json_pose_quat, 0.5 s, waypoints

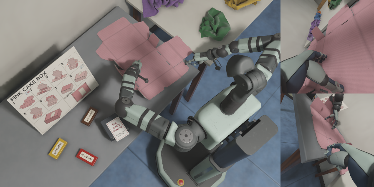R 404 -243 5, 12 13 -98, 70 70 18, 0, tips 28 66 79, 25 93 102, 4 34 54, -8 32 49. L 569 63 12, 3 -3 -100, -60 80 -4, 81, tips 13 12 102, 17 -89 104, 3 -90 105, -10 -90 102. Base. Camera -32 560 1585, 28 -25 -93, -62 -79 2
{"right": {"position": [0.404, -0.243, 0.005], "rotation": [0.032, 0.382, 0.920, 0.082], "gripper": 0.000, "thumb": [0.028, 0.066, 0.079], "index": [0.025, 0.093, 0.102], "middle": [0.004, 0.034, 0.054], "ring": [-0.008, 0.032, 0.049]}, "left": {"position": [0.569, 0.063, 0.012], "rotation": [0.008, -0.319, 0.948, -0.017], "gripper": 0.081, "thumb": [0.013, 0.012, 0.102], "index": [0.017, -0.089, 0.104], "middle": [0.003, -0.090, 0.105], "ring": [-0.010, -0.090, 0.102]}, "base": [0.000, 0.000, 0.000]}

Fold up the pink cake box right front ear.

{"right": {"position": [0.405, -0.269, 0.002], "rotation": [0.031, 0.382, 0.920, 0.081], "thumb": [0.027, 0.065, 0.080], "index": [0.025, 0.092, 0.102]}, "left": {"position": [0.563, 0.068, -0.010], "rotation": [-0.001, -0.320, 0.947, -0.009], "gripper": 0.074, "thumb": [0.017, 0.006, 0.104], "middle": [0.004, -0.078, 0.107]}}
